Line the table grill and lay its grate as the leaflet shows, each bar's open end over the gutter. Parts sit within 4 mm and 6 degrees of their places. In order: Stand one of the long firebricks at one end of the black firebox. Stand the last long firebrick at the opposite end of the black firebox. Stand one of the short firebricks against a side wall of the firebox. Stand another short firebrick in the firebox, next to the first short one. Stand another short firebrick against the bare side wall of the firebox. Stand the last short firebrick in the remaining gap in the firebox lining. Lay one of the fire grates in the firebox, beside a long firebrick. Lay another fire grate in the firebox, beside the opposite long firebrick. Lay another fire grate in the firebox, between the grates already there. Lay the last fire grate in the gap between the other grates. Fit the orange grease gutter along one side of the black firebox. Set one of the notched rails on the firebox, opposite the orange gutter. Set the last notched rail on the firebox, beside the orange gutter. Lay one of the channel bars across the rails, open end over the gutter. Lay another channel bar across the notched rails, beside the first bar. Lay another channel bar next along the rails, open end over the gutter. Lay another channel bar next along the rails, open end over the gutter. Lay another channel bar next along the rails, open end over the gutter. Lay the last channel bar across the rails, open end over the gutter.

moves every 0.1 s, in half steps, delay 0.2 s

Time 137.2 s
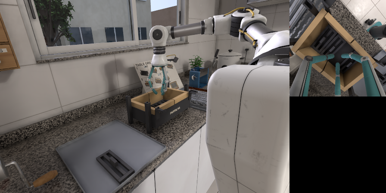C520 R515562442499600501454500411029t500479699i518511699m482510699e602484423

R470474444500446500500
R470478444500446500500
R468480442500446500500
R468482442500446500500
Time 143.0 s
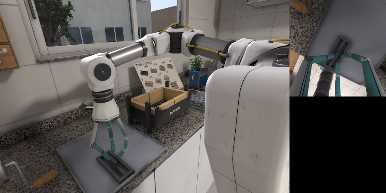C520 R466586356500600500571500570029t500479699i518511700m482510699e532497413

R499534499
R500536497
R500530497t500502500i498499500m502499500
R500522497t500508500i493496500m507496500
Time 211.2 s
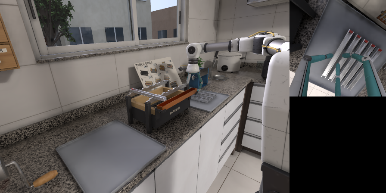C520 R576588500500600500571500570035t500475699i521512699m480512699e651510451

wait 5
R497502497
R497510497
R497520497
R498526496
R500524497
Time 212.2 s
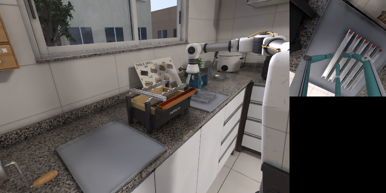C520 R575589499500600500571500570035t500475699i521512699m480512699e651511452

R498518496
R497512495
R495508493t500502500i498498500m501499500
R497508492t500504500i496497500m503498500
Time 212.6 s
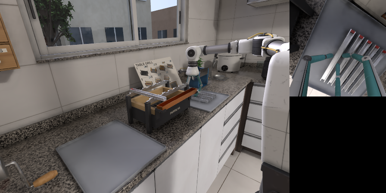C520 R575593499500600500571500570035t500475699i521512699m480512699e651512452

R498510493t500504500
Rt500504500i496498500m503498500
Rt500504500i496498500m503498500
Rt500499500i501500500m503497500
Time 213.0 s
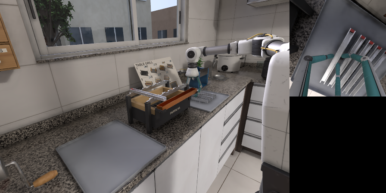C520 R575595499500600500571500570029t500479699i518510699m482511699e650513452

Ri501500500m503497500
Rt500506498i493495497m505496498
Rt500514496i484490494m513492495
Rt500519494i479487492m519488492
R500484497i486488494m515488493
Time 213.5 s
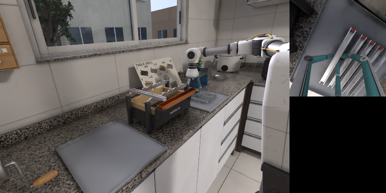C520 R575596499500600500571500570025t500479699i515509699m485509699e650513452

R498470496t500520494i493488496m507489496
R497440495t500518494i489489494m509490495
R494414492e499470499
R486384485499500501500e496458496
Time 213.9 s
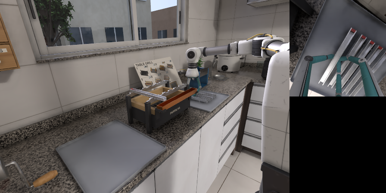C520 R575594499500600500571500570013t500480699i505508696m495508696e651513452

R477366477e486450498
R465358467e481446497
R455358455499500501500
R441368440
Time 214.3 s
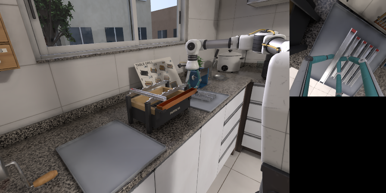C520 R573580498500600500571501570013t500481699i504508696m495508696e650507451

R428380428
R417398419497500500500
R407412409
R399430403
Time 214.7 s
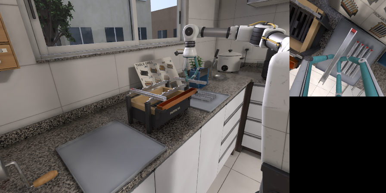C520 R566560490499600499571501570013t500481699i504508696m495508696e646499451

R396444397499500501500e429468501
R390460395i490488495e426470499
R390470392497500503500e422472498
R389478391
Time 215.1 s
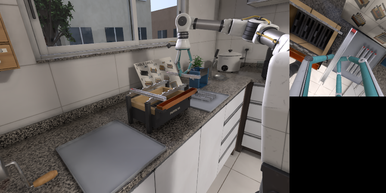C520 R551548476499600498571502570013t500481699i504508696m495508696e635493452

R389482391
R389486391
R389492391497500503500
R386498391
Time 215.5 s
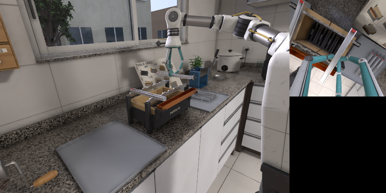C520 R534544460498600498571503570012t500481699i504508696m495508696e622488451

R390508392e402492480
R402520402
R417532419
R444536445
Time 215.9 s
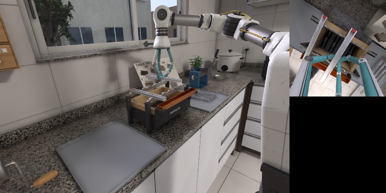C520 R516544444497600496571505570012t500481699i504508696m495508696e606486449

R468534466
R488524484
hold
hold
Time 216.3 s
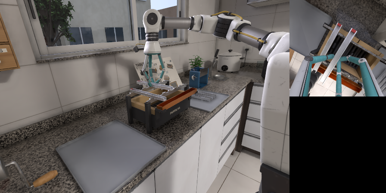C520 R506549434497600496571505570012t500481699i504508696m495508696e596487446

hold
R500500497
hold
Rt500517495i491487495m509489495
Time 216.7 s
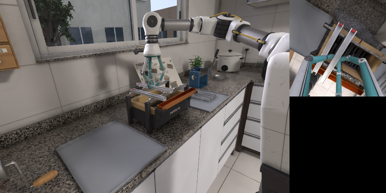C520 R505551433496600496571505570012t500481699i504508696m495508696e596488447

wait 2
R500500497
R500502497501500501500
R498506496
R498510496503498503500
R498516496
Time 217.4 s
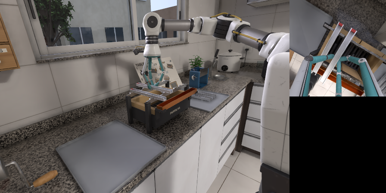C520 R505552433496600496571505570012t500480699i504508696m495508696e596488447

R500520497
R500520497
R500518497500500500500
R500512497
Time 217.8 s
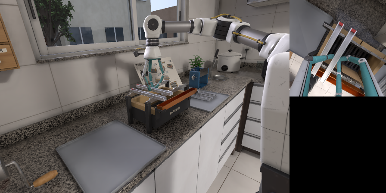C520 R505554433495600497570505571012t500480699i504508696m495508696e596489447

R500508497
hold
hold
hold
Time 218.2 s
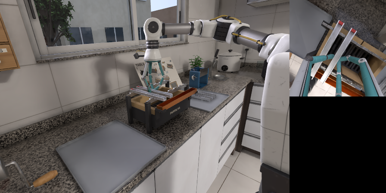C520 R505557434495600497570505571012t500480699i504508696m495508696e597490448

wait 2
Rt500513496i493490496m507491496
Rt500504499i498497499m502497499
Rt500499500i501500500m499500500
Rt500499500i501501500m499501500
Rt500499500i502501500m498501500
Rt500498500i502501500m498501500
Rt500496500i507503501m493503501
Rt500495500i511503502m490503502
Rt500498500i511502502m490502502
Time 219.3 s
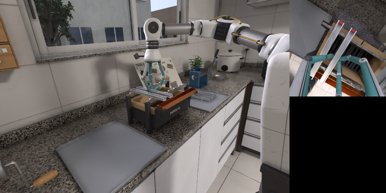C520 R505557434495600497570505571018t500477699i507510697m492510696e597491448

Rt500501500i508501501m493501501
R498496496i504500501m496500501
R498486496t500502500
R500472497
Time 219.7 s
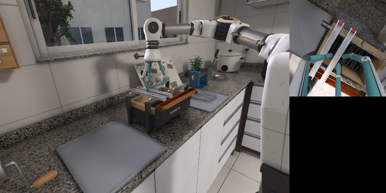C520 R505557434495600497570505571034t500474699i519512699m482512698e597491448

R504454501i501500500
R515444510
R536448532
R560464553m499500500
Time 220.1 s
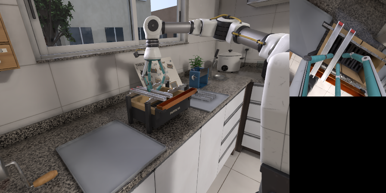C520 R505554434495600497570505571035t500476699i521512699m479512699e597489447

R582486576e585500519
R599504590501500499500e601512522
R606518597
R609528597
